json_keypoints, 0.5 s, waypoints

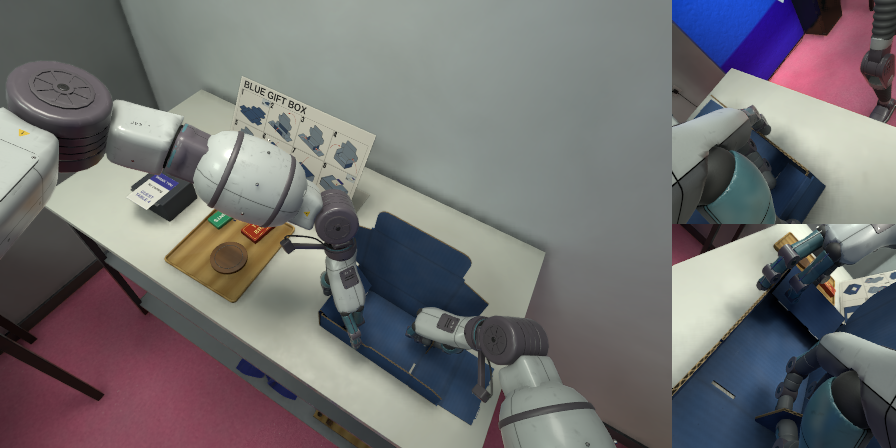R 675 -160 34, 21 -6 -98, 5 100 -5, 0, tips 24 44 133, 32 63 135, 8 56 78. L 610 64 73, 10 20 -97, 42 88 23, 80, tips 21 -26 152, 31 -160 130, 6 -92 155. Camera 264 -98 883, 53 28 -80, 54 -84 7
{"right": {"points": [649.9, -152.5, 151.4, 674.3, -169.8, 34.8, 675.4, -149.9, 33.8], "thumb": [23.9, 44.2, 133.4], "index": [32.4, 62.6, 135.2], "middle": [8.4, 56.3, 77.9]}, "left": {"points": [597.6, 39.5, 189.6, 631.0, 107.8, 84.2, 589.2, 20.3, 61.4], "thumb": [20.7, -26.3, 152.4], "index": [30.9, -160.2, 129.9], "middle": [6.0, -92.3, 154.8]}}

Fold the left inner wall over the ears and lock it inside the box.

{"right": {"points": [650.2, -152.0, 150.1, 674.6, -169.7, 33.5, 675.6, -149.7, 32.4], "thumb": [26.7, 58.1, 126.4], "index": [29.9, 53.3, 128.1], "middle": [8.4, 55.8, 78.7]}, "left": {"points": [600.8, 54.6, 176.4, 628.2, 112.5, 63.7, 588.7, 23.3, 51.2], "thumb": [19.9, -27.1, 152.4], "index": [30.3, -158.8, 130.8], "middle": [6.0, -91.4, 154.9]}}
